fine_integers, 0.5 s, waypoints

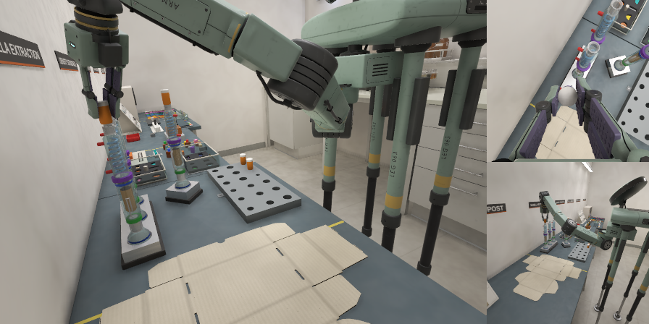R 819 -2 1146, 21 -37 -91, -86 -50 0, 23. Base. Camera 758 586 1200, -34 -87 -36, -91 40 -8
81866,-229,114567,24899,-14346,5537,2323,0,0,0

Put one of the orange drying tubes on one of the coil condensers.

81866,-229,113967,24827,-14467,5439,2004,-24,-24,-2
